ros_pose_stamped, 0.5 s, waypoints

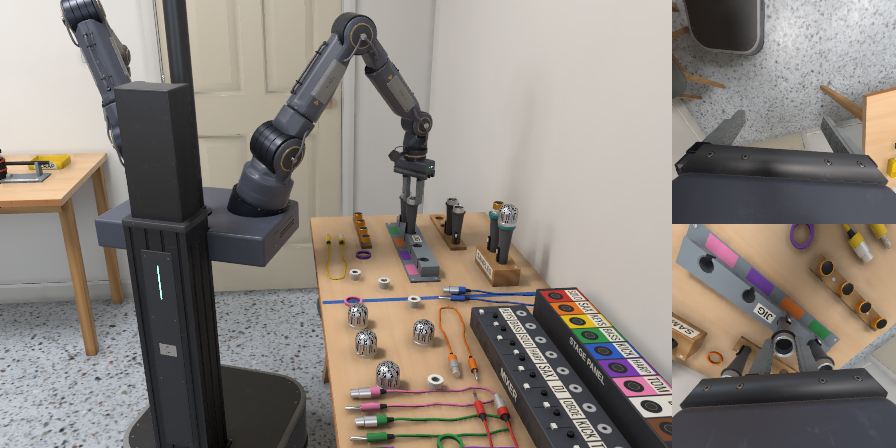R 308 -517 144, 0 0 -100, 45 89 0, 31. L 337 427 288, 0 0 -100, 0 100 0, 110. Base. Camera -1307 -731 734, 89 24 -38, 27 -96 0
right_pose: {position: {x: 0.3080, y: -0.5175, z: 0.1438}, orientation: {x: -0.230, y: -0.973, z: 0.000, w: 0.000}}
right_gripper: {position: 0.0311}
left_pose: {position: {x: 0.3375, y: 0.4270, z: 0.2875}, orientation: {x: 0.000, y: -1.000, z: 0.000, w: 0.001}}
left_gripper: {position: 0.1100}
base: {forward: 0.0000, left: 0.0000, turn_left: 0.000}

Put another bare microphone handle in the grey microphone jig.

right_pose: {position: {x: 0.3078, y: -0.5180, z: 0.1290}, orientation: {x: -0.230, y: -0.973, z: 0.000, w: 0.000}}
right_gripper: {position: 0.0199}
left_pose: {position: {x: 0.3373, y: 0.4271, z: 0.2875}, orientation: {x: 0.000, y: -1.000, z: 0.000, w: 0.000}}
base: {forward: -0.0001, left: -0.0001, turn_left: 0.000}
